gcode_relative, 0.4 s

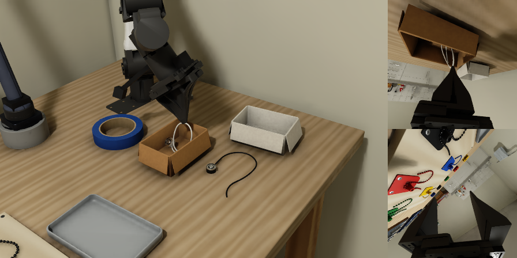R 277 -318 94, 90 18 -39, 8 82 56, 75. L 307 195 62, 57 16 -80, -27 96 0, 0. Camera 854 -343 517, -59 61 -53, 74 68 -3

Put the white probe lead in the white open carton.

T2 G91 G1 X-1.4 Y-1.3 Z12.6 A0.7 B-1.4 C-0.1 S0.0
